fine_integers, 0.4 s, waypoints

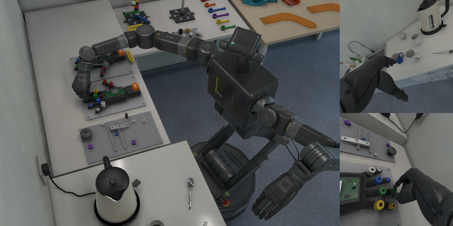R 583 -463 901, 4 3 -100, 75 66 5, 2, tips 15 34 124, 16 58 125, 7 45 66, -10 42 59, -21 41 53. L 352 503 1199, 0 0 -100, -100 0 0, 96, tips 15 12 123, 21 -106 124, 4 -106 125, -13 -107 122, -28 -104 102. Base. Camera 914 705 2250, -37 -50 -78, -83 55 4
58342,-46294,90113,12805,28424,747,219,1539,3404,12390,1580,5785,12548,685,4462,6603,-995,4209,5865,-2130,4084,5319,35189,50325,119899,22202,-22204,15,9600,1502,1196,12310,2112,-10563,12425,400,-10617,12531,-1256,-10692,12153,-2815,-10435,10223,0,0,0

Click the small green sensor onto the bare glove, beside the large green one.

58318,-46286,90056,12937,28369,731,200,1507,3351,12379,1538,5816,12551,681,4465,6562,-1001,4210,5761,-2080,4088,5321,35230,50298,119902,22204,-22206,13,9600,1500,1194,12310,2112,-10563,12425,400,-10616,12531,-1257,-10692,12153,-2816,-10435,10224,-19,17,8
